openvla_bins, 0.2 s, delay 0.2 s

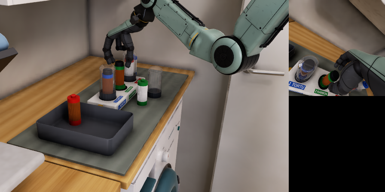R -94 -131 1074, -4 91 41, -85 -24 46, 56, tips 20 18 149, 31 93 150, 8 94 150, -13 49 79. Camera 474, 4 -91 -41

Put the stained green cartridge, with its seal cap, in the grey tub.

128 134 131 128 128 128 101 128 129 127 128 127 127 128 128 128 128 128 128
